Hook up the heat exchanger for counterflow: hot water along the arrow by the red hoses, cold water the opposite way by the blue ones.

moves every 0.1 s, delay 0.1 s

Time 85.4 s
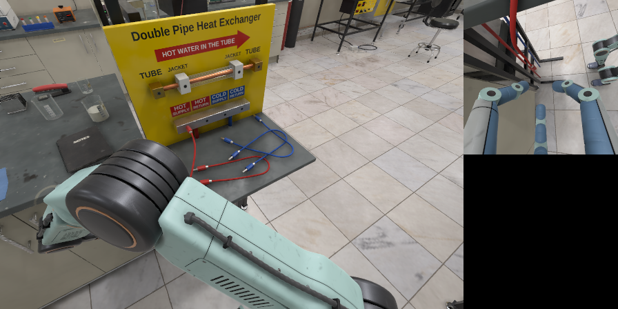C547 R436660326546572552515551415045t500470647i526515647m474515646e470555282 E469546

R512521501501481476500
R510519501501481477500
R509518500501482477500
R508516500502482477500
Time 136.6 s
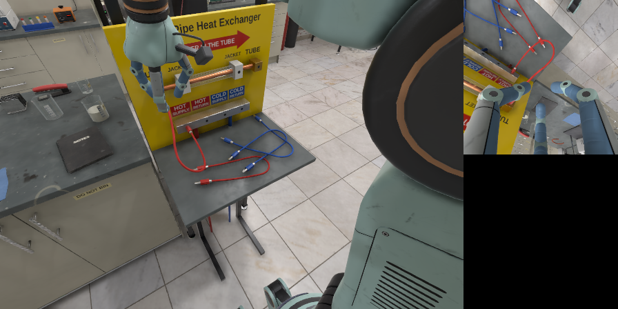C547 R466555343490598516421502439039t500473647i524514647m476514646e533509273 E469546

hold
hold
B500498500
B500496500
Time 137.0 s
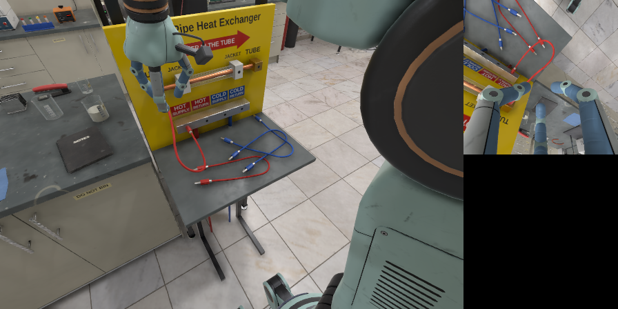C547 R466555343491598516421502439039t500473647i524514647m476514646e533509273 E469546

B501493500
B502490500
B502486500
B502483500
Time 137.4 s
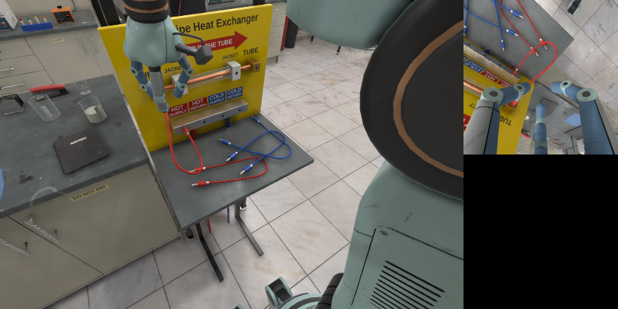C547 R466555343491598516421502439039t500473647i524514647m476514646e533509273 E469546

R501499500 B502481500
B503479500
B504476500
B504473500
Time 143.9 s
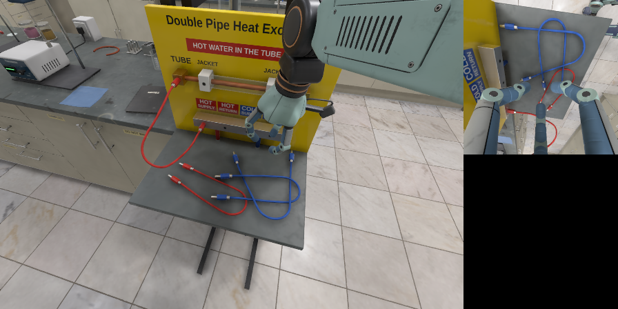C549 R520589339487599510445501417039t500473647i524514647m476514646e550512248 E514549

R464534506501468500500
R465535505501469500500
R468538504500473501500
R474541504500478501500
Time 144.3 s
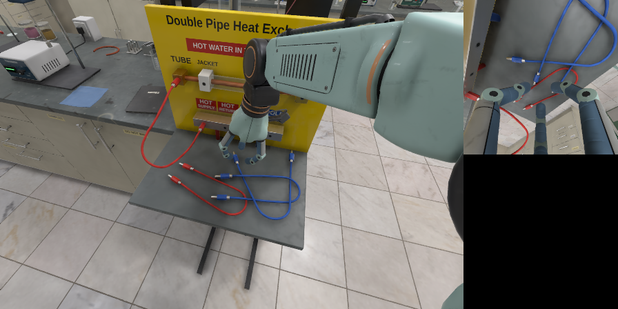C549 R504605341484599503489501401039t500473647i524514647m476514646e544517259 E514549

R486536503500487500500
R495526501
R500515499
R501508499
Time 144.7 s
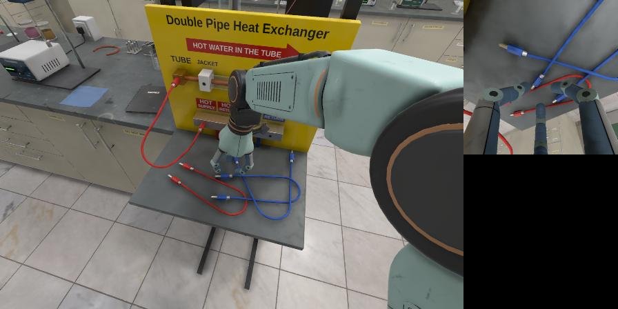C549 R498619341483599500505501400039t500473647i524514647m476514646e539523267 E514549

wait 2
R500500500
hold
R500501500
R499507501501498502500
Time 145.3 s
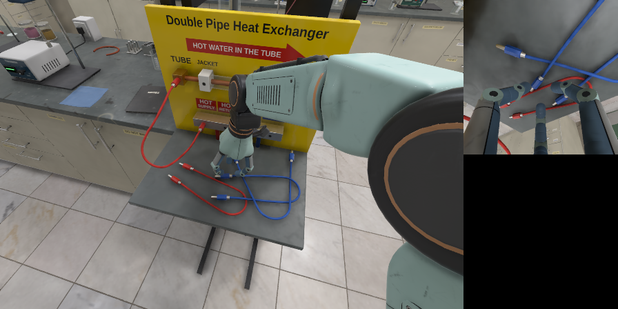C549 R499620342483599500505501400039t500473647i524514647m476514646e539523267 E514549

R497514501501496503500
R497519501500496503500
R498521502500497502500
R499518501
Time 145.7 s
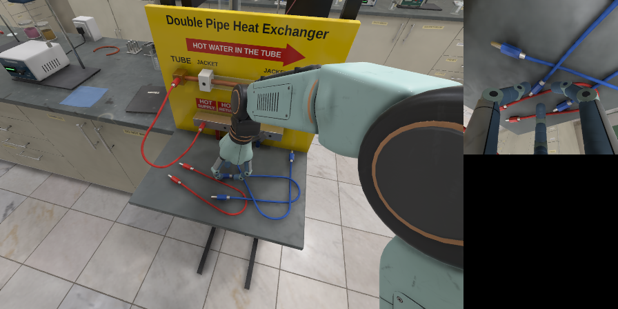C549 R497627342479598499510502401039t500473647i524514647m476514646e539525271 E514549

R500512500
R500506499
R500503500
hold
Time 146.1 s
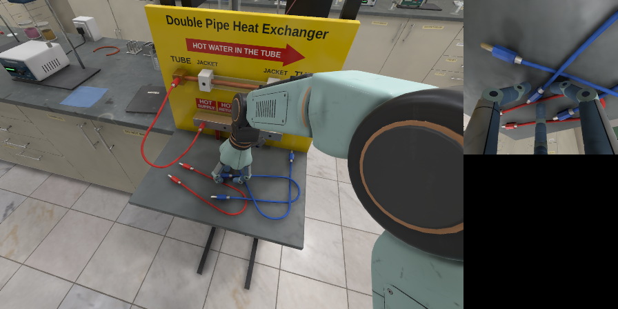C549 R497630342479598499511502401038t500473647i522513646m476514646e538526272 E514549

hold
Rt500505500i498499501m504498500
R498503500
Rt500505500i498498501m504498500
R498503500t500505500i498499501m504498500
R498504501t500505500i498499501m504498500
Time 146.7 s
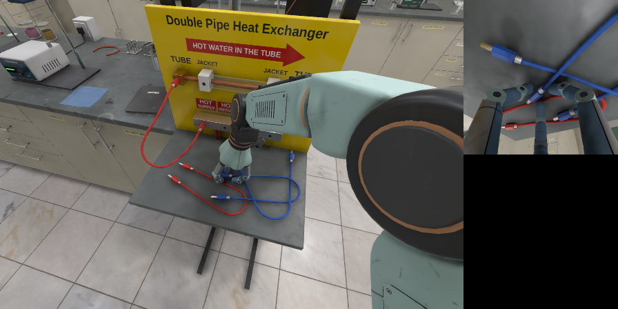C549 R497630342480598499511502401029t500478647i519511645m480512646e538526272 E514549

Rt500505500m504498501
R499504500t500505500i499499502m504497500
Rt500501500i503501502m500499500
Rt500511495i491494496m513492493
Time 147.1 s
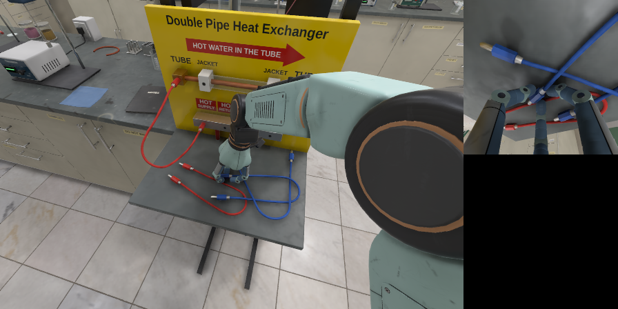C549 R497631342479598500511502401021t500482648i515509645m483510647e538527272 E514549

Rt500521489i480488488m524486485
Rt500527483i473484480m531482477
Rt500526484i477484482m526482480
Rt500526485m519483484
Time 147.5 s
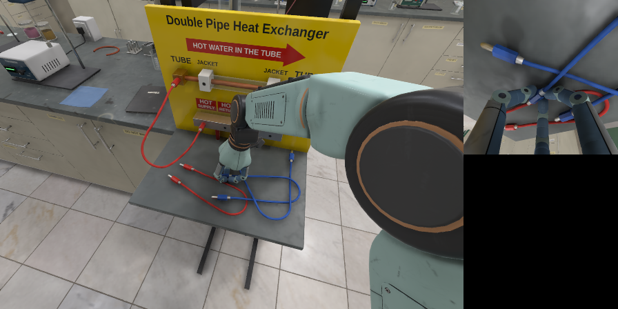C549 R497631342479598500511502401010t500484646i509508643m496509641e538527272 E514549

Rm517483485
R500501500
R501494500500504500500
R503485500500509500500
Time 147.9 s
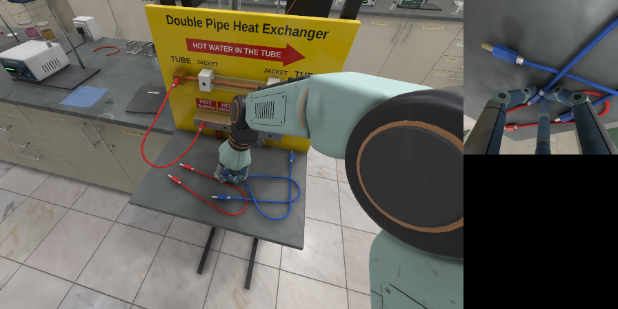C549 R497630342479598500508502400010t500484646i509508643m496510641e539526271 E514549

R507477499500516501500t500523487i481486486m514484488
R511475499500523501500t500519491i487489491m509487493
R515478500500530501500t500519490
R518483500500534501500t500521489i485488489m511486491
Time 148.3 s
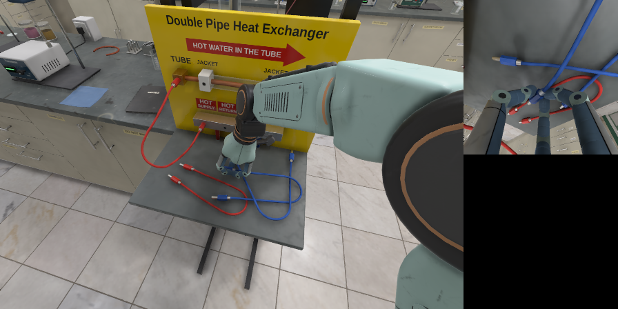C549 R501621342479597508475503403010t500484647i509508643m496509642e542521264 E514549

R520486499500535501500t500524487i482486486m514485488
R520486499500536501500t500526485i479485484m517483485
R520486499501537501500t500527484i478484482m518483484
R520486500501536501500
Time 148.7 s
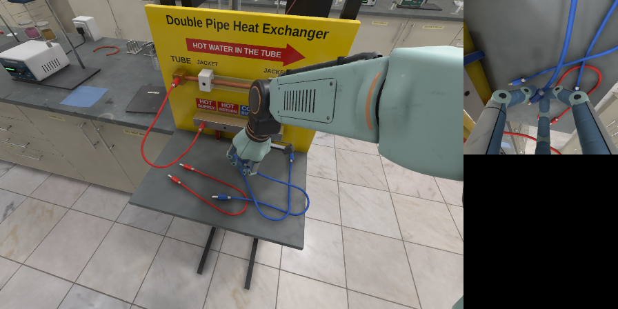C549 R510614342485597519429503430009t500484647i509508643m497509642e546516256 E514549

R521487501501537501500
R520490503501537500500
R519495506501536500500
R518498510501535500500
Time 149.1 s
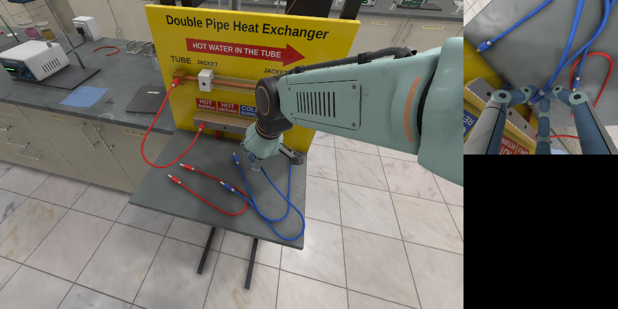C549 R519610344496596527403503477009t500484647i509508643m497509642e547514252 E514549

R516502515500531500500t500525486i480486485m514484487
R514504517500525500500t500520490i485489490m509487492
R509505516501515499500
R505504513501506499500
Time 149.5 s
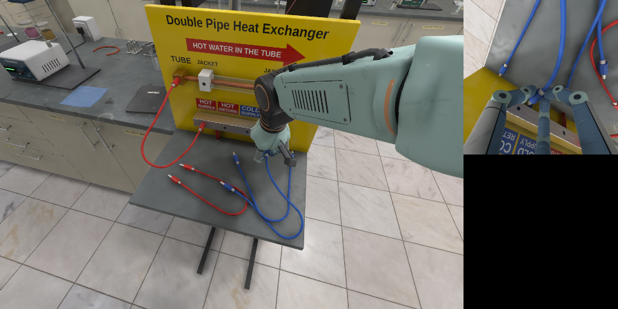C549 R525611351507596527401503514010t500484647i510508644m497509642e546516257 E514549

R503503509
R502502506500501500500
hold
R500500501
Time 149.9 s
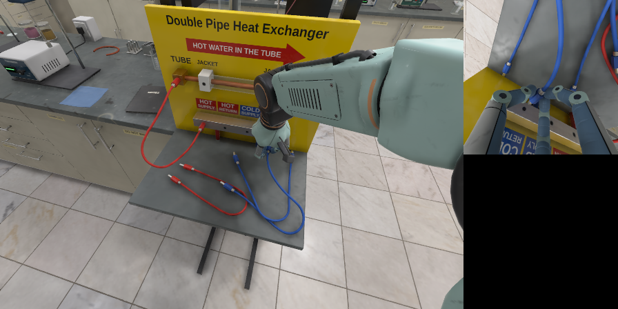C549 R526612354508596527401503515010t500484647i510508644m497509642e546518260 E514549

hold
hold
R500501507503501500500
R501502513506502500500
R502502513505502500500
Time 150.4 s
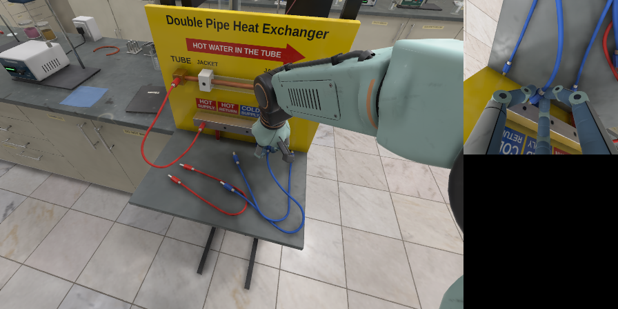C549 R526612356508595530401503516010t500484647i510508644m497509642e545518261 E514549

R502501509
R501500506
R501500506
R501500506
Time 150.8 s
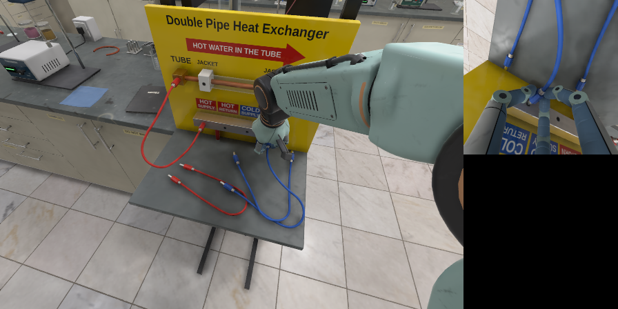C549 R527613359508594533402502518010t500484647i510508644m497509642e545519262 E514549

R501500505
Rt500522488i483488488m511486490
Rt500524487i480486486m514485488
Rt500527484i478485483m516483485
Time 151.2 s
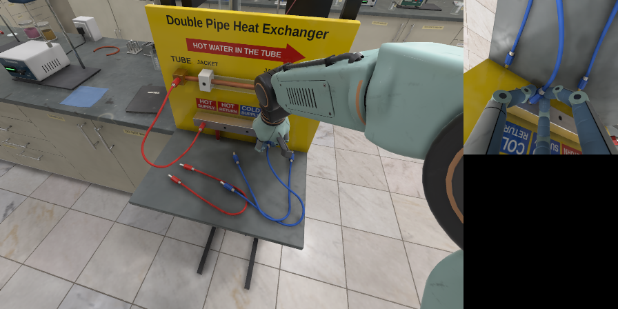C549 R528613361508594533402502518010t500484647i510508644m497509642e545520263 E514549

Rt500528483i477484481m517482484
R500500503t500532480i472482476m521480479
R501500506t500538472i466478466m527477469
R501500509t500538471i465478464m528476467
R501501510t500539471
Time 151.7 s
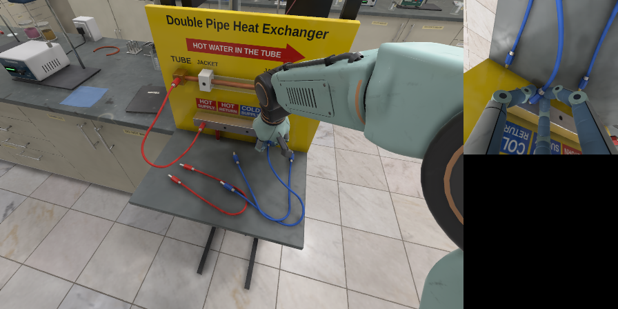C549 R528613362508594533402502518009t500484647i509507643m498509641e545520264 E514549

R501500511
R501500514
R502501515
R502502514
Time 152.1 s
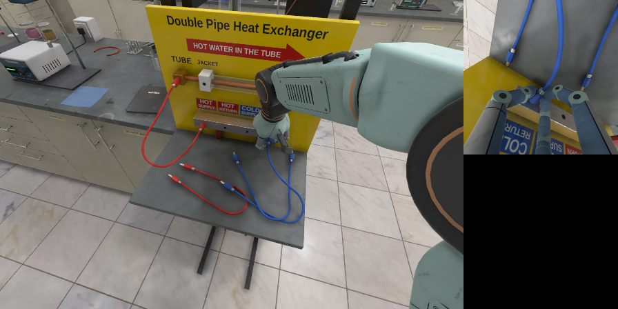C549 R528613365508594532402503519009t500484647i510507643m500509640e545522267 E514549

R502502517
hold
hold
hold
